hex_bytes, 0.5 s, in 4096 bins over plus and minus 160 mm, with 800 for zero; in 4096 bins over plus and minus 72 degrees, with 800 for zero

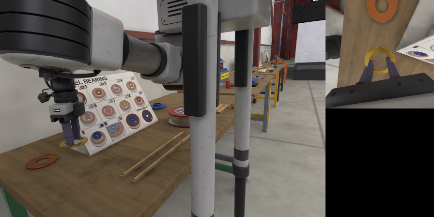R -297 225 557, -2 100 -1, 4 1 100, 35. Base. Camera 324, -2 25 97, 100 7 0

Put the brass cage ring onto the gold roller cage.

800800800800800800A847C0762800
